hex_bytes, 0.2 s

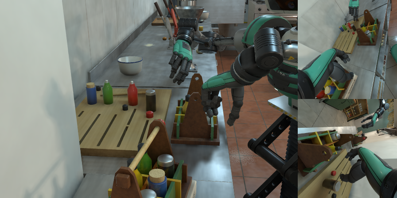R 84 376 1168, -48 86 -14, 20 -5 -98, 58, tips 15 10 124, 24 84 126, 6 84 125, -10 40 66, -21 39 60. L 164 336 733, -5 100 6, 59 8 -80, 40, tips 15 -19 124, 24 -75 126, 7 -75 125, -10 -41 66, -21 -39 59. Base. Camera 549, -1 36 93, 100 3 0

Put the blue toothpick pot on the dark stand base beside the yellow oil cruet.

6836598CE8BA81A993640800800800800800800800800800800800800800800800800800800800800800945800800800800800800800800800800800800800800800800800800
